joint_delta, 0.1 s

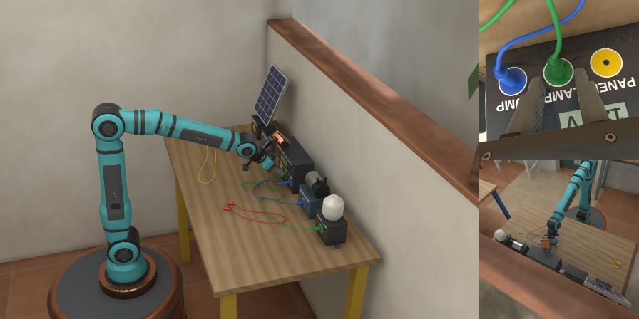R joints 11 -3 115 10 24 -14, 749 -115 70, 70 -6 -71, 9 100 0, 31. Camera -124 -1748 1248, 33 79 -52, 92 -39 0

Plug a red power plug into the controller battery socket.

R532477489632576303500
